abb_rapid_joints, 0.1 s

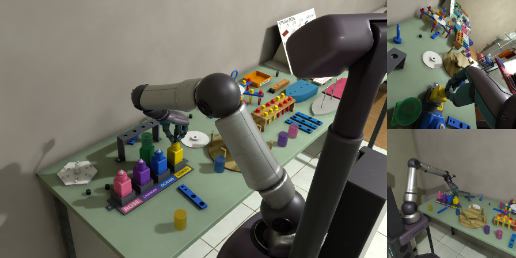R joints -27 34 -33 88 -23 71 106, 534 -88 135, -3 -4 -100, -17 -98 5, 4, tips 16 37 123, 23 54 125, 5 57 125, -10 43 56, -22 41 51. Torso joints 606. Base. Camera -188 667 880, 53 -63 -56, -74 -67 5
MoveAbsJ [-26.8,34.2,-32.6,87.8,-22.7,71.2,106.4], vmax, fine, tool0;
g_MoveTo 3.8;
Set_thumb [15.7,36.9,123.4];
Set_index [23.4,54.2,125.1];
Set_middle [4.9,57.3,124.8];
Set_ring [-10.2,42.7,56.5];
Set_little [-22.2,41.4,51.5];
Set_torso [605.8];
Set_base [0.0,0.0,0.0];

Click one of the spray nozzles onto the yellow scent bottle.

MoveAbsJ [-26.7,34.1,-32.6,87.8,-22.6,71.4,106.1], vmax, fine, tool0;
g_MoveTo 2.5;
Set_thumb [15.6,34.8,123.5];
Set_index [23.5,54.7,125.1];
Set_middle [5.9,58.3,124.8];
Set_ring [-10.2,42.8,56.8];
Set_little [-21.9,41.3,51.6];
Set_base [0.0,-0.1,0.0];
